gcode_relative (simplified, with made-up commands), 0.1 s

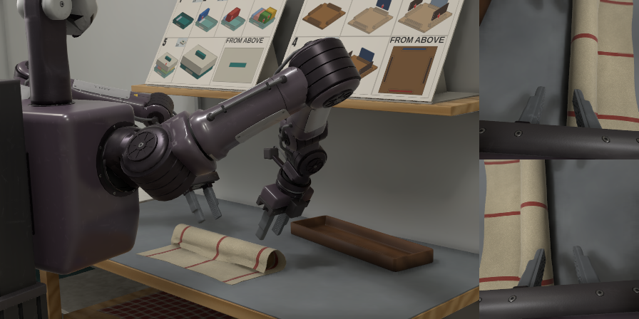R 482 -164 69, 11 52 -85, 98 -22 0, 38. L 526 34 69, -12 -52 -85, -98 22 0, 38. Base. Camera -883 -1075 521, 80 58 -18, 58 -81 -4

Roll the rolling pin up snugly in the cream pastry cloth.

T1 G91 G1 X-1.6 Y0.2 Z-6.9
T2 G91 G1 X-2.1 Y0.6 Z-7.3
